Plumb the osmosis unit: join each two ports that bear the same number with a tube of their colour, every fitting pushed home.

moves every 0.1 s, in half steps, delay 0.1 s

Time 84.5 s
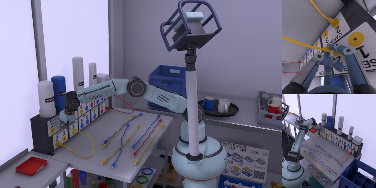C520 R391694627467583545412456516018t500528602i513500645m489501645e495627616

hold
R495502507500498502500
R489502510501498504500
R490504512
R493504509500500502500
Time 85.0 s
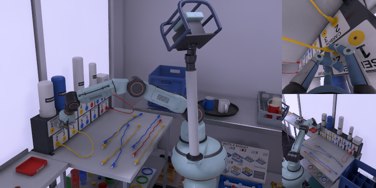C520 R389695628465582545412454516019t500528602i513500645m489501645e495627617

R493502509
R491502509
R493502505
R494500501
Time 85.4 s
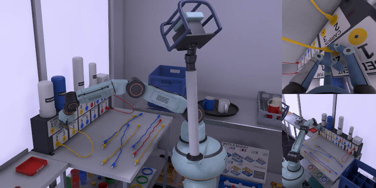C520 R388695630465582545413454515018t500528602i513499645m489500645e494628617

R496500501
hold
hold
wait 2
R491500505494500503500
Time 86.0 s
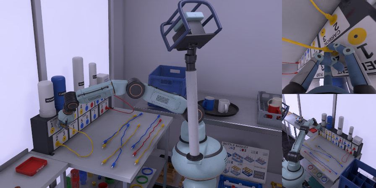C520 R388695630465582545413454515019t500528602i513499645m489499644e494629617

R485500508487500506500
R487500510477500510500
R491500509469500511500
R494500511466500513500
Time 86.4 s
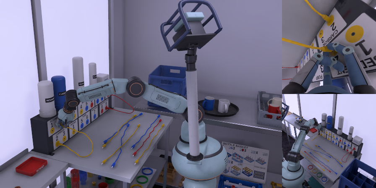C520 R386695631461584537415452520019t500528602i513495644m489496643e495627620

R495502509466498513500
R495502507477498508500
R495502505490500503500
hold
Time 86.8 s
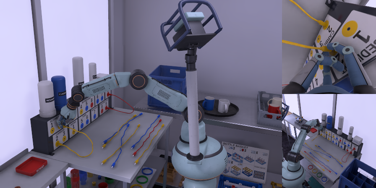C520 R386695632454587518418451530020t500528602i513495644m489495643e498619627

hold
hold
R490504502512500496500
R488504498525500490500
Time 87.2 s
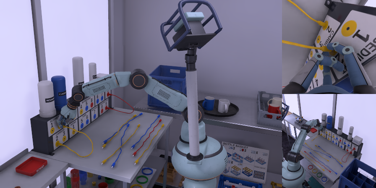C520 R386695632454587517419451531020t500528602i513495644m489495643e499619627

R487504496529500490500
R490504498529500491500
R493502497531500491500
R494502499527500492500
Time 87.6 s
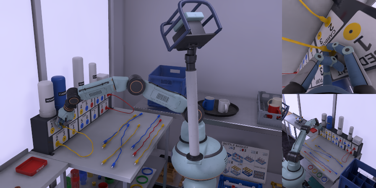C520 R385695631460585534415452522019t500528602i512494643m489495643e495627621

R494502501506500499500
R497502505483500507500
R497500509473500510500
R497500509471500510500
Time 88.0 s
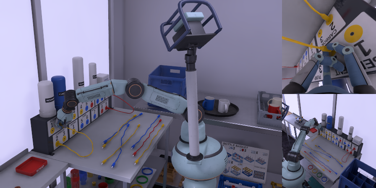C520 R385695631462584538414452519019t500528602i512495643m489495643e494629620

R497502505471500510500
R497502507473500510500
R497500505481500507500
hold
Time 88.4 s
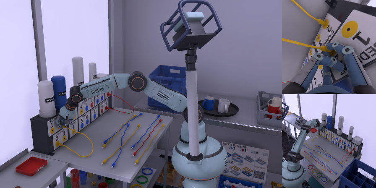C520 R385695632455587520418451530019t500528602i512495643m489495643e497621626

hold
hold
hold
Ri510506499m490506499
hold
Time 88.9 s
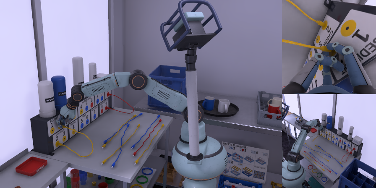C520 R385695632454587517419451531019t500528602i512495643m489495643e498620627

Rt500500501i510506499
Rt500499499i511506499m488506500
Rt500499497i508504501m490505502
Rt500498495i505502501m493503502
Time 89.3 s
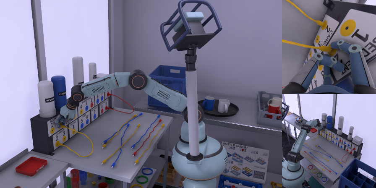C520 R385695632454587517419451531033t500528601i523501641m478502641e498620627

Rt500500501i505503503m493505504
Rt500501504i505504504m493506504
Ri504505504m494508504
Ri503505503m495509503
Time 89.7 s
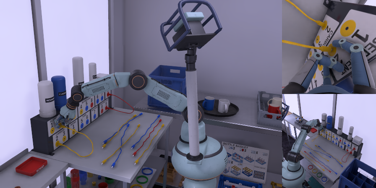C520 R385695632454587517419451531040t500528601i528503644m472504644e498620627

Ri500504501m499509502
Ri497503498m502508500
R498502502i496499496m504499497
R506504501505500509500i495498496m506498496
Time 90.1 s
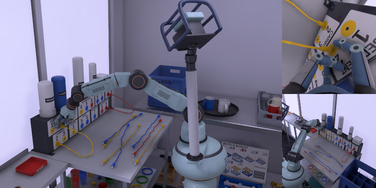C520 R385695632454587517419451532041t500528602i528504644m471505645e498620627

R516508498509500519500i495497496m507498496
R527512492510500523500i497501500m504501499
R531510489508500525500i499506504m502505503
R527510490508498523500i498507504m501506504
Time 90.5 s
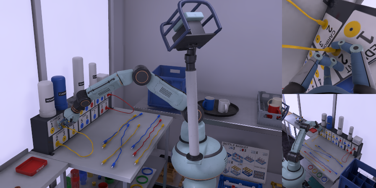C520 R389697631442578523427438528033t500528602i523503641m478505641e503613626

R521510491507498517500i499507504m501506504
R509506495503500510500
Ri500503502
hold
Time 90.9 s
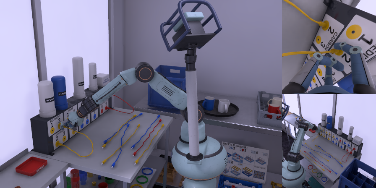C520 R392698629434571525434429525035t500528602i522511646m478511646e507608625

Rm500501501
Ri492496501m508496501
Ri485492494m515492494
Ri484491492m516491492
Ri484491491m516491491
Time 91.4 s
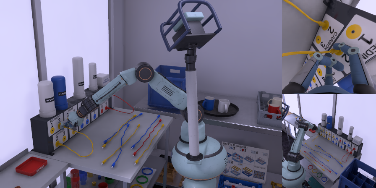C520 R392698630434571525434429525027t500528602i516509646m484509646e507608625

Ri485493490m515492490
R502500500i484495490m515493490
Ri483497490m515495490
Rt500500499
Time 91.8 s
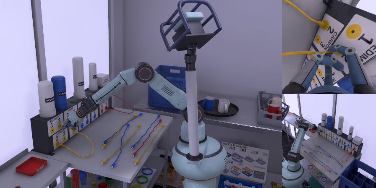C520 R392698630434571525434429525016t500528602i510502642m491503642e507608625

Rt500500498
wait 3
R496492501
R490486502
R483488505
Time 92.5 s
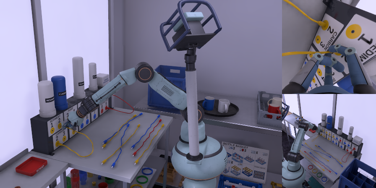C520 R391698630434571525434429525015t500528600i509501641m490502641e506608625

R475494510
R472498512t500500502i485503493m515502493
R468498513t500499500i489506497m512505497
R464498514t500500499i488507496m513505496
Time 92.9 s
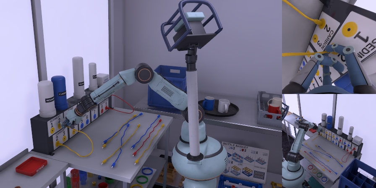C520 R389696630434571525433430525019t500528600i508492637m489493638e505610625

R462498514i488509498
R468500513
Rt500500501
R476504512
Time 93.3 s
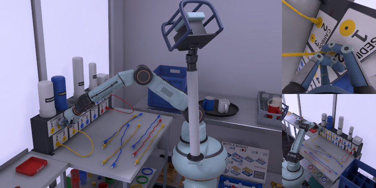C520 R386695631435571525433430525026t500528600i508484633m489485633e503612625

hold
hold
hold
R491502505
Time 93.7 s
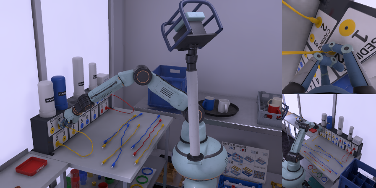C520 R385696632435571525433430525026t500528601i508484633m490485633e503612625

R502504502
R512504498
R516504498t500500499
R512500498i486506495m513504495
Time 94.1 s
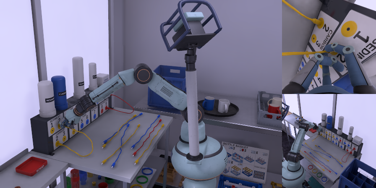C520 R388696631434571525434430525018t500528601i509493638m490494638e505610625

Ri485501492m514500492
Rt500500501i485500492m513500493
Ri486501494m513501494
Rt500501502i506504502m493504502
Ri507504499m493504499
Ri508504499m492504499
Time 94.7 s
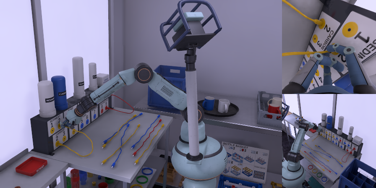C520 R389696630434571525434429525016t500528601i510497640m490497640e506609625

Rt500499499i507504499m492504500
Rt500499498i508508504m494506504
R500502500i502507505m500506504
Ri497505503m504505503
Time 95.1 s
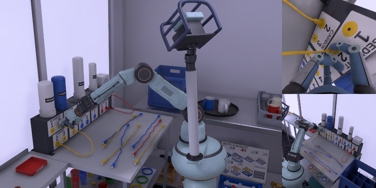C520 R389696631434571525434429525028t500528601i518502639m481502640e506609625

Ri495503503m504503503
Rt500500501i497502503m502502503
Rm500502503
Rt500501502i500501502
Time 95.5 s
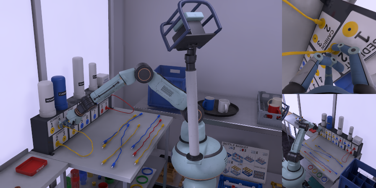C520 R389696631434571525434429525027t500528600i516508644m483508645e506609625

hold
hold
R516474496500494498500
R531450493499488494500
R544456497498476486500
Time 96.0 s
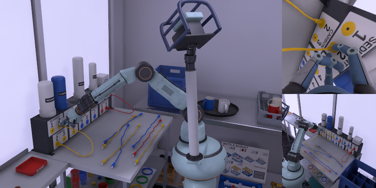C520 R391693630434572523432430523028t500529602i516509646m483509646e507607625

R551476504497464480500
R554488508497458480500
R556498508496456486500
R556506508495456491500
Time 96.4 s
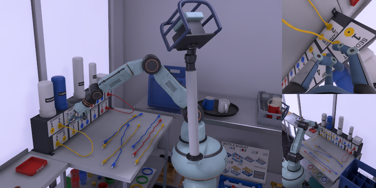C520 R403688630440580505421439505028t500529602i516509646m483509646e516598631

R554518510495458493500
R552528508495456495500
R552534508498454498500
R554538508500450502500
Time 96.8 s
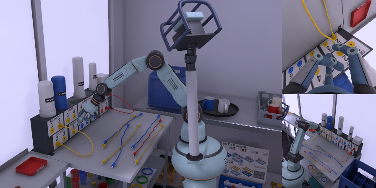C520 R415692631445582484421442480028t500529602i516509646m483509646e522594637

R556544508502446502500
R558548509504442499500
R560550509507440495500
R562550509509440493500
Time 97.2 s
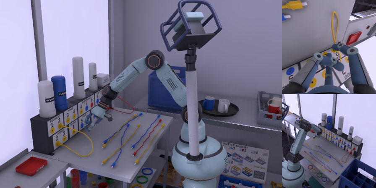C520 R428702633455582465435443449028t500529602i516509646m483509646e522594642

R562550509509440493500
R558548509507444493500
R554544508507450495500
R547538505507458495500
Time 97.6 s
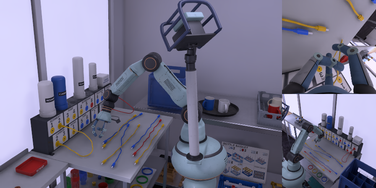C520 R442713634477586455461450423028t500529602i516509646m483509646e518598646

R535530505506472497500
R519516503
hold
R500498500500500498500
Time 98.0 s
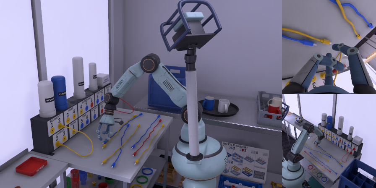C520 R448718635486588455475453416028t500529602i516509646m483509646e516600648

hold
R498500500
hold
hold
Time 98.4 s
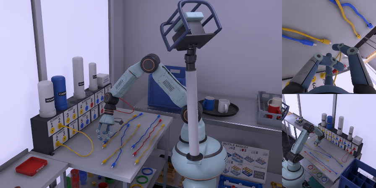C520 R448718635487588455474453416028t500529602i516509646m483509646e516601648

R500518502500502500500
R503534504500506500500
R502538502500508500500
R500534502500506502500
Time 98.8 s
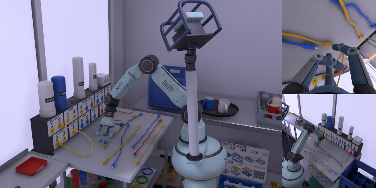C520 R448723635486588455472453417028t500529602i516509646m483509646e514602648

R502530500
R502522500
R500510500
hold
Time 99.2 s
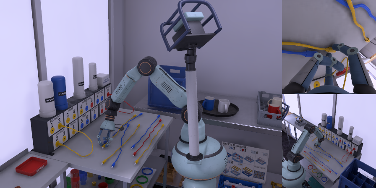C520 R449728635484588455471453417028t500529602i516509646m483509646e511605649

hold
hold
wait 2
Ri491495500m508496500
Ri483491493m517491493
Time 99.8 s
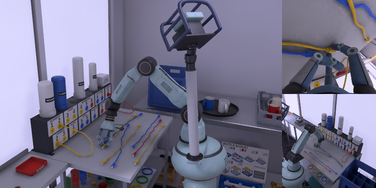C520 R448728635484588455471453417028t500529602i516509646m483509646e511605649

Ri483490492m517490492
Ri480489486m520489487
Ri480493488m520493488
Ri480496489m519495489
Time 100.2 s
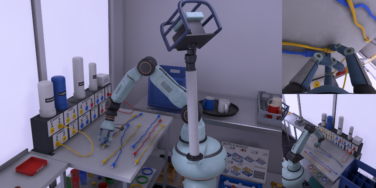C520 R448728635484588455471453417020t500529602i512502645m487503645e511605649

Ri481498490m519497490
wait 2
R500498500
R500492500
R497476496
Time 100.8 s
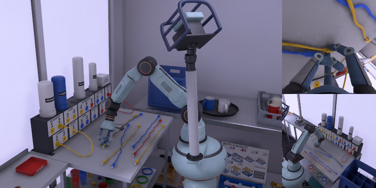C520 R448728635484588455471453417019t500529602i511501644m487502645e511605649

R493460491500506498500
R483442478499522494500
R470428464497538492500
R460426448495548491500
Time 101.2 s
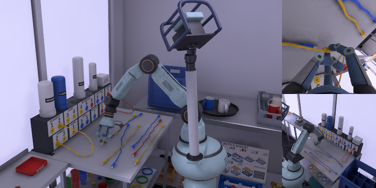C520 R446720633482588456464453420019t500529602i511501644m487502645e515601647

R452430439495554491500
R445432434493556491500
R445432432491558493500
R445436432489558494500
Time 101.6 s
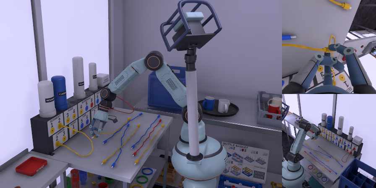C520 R436704621472588462433454442019t500529602i511501644m487502645e521594639

R443434432489558494500
R440438436489558496500
R430442442488558498500
R416462466488556498500
